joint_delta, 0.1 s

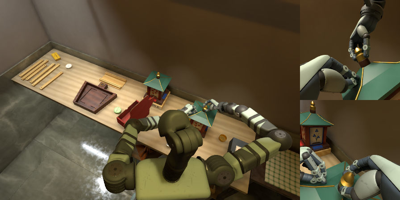R joints 138 70 25 103 21 -7 -39, 531 -332 234, 7 50 -86, 99 -12 1, 18, tips 8 24 104, 21 53 105, 6 58 106, -9 35 48. L joints 75 -8 60 58 -28 7 -68, 535 -275 195, 16 -78 -61, -55 44 -71, 0, tips 13 -38 104, 20 -42 105, 4 -39 106, -8 -34 52. Torso joints 826. Base. Camera -133 113 1204, 61 -6 -79, -6 -100 3

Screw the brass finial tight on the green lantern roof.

R518512499548529601573485t511517495i498493498m499489495r500501499 L497499499498502498501500t501496499i499503499m500505497r500500500 B500500500
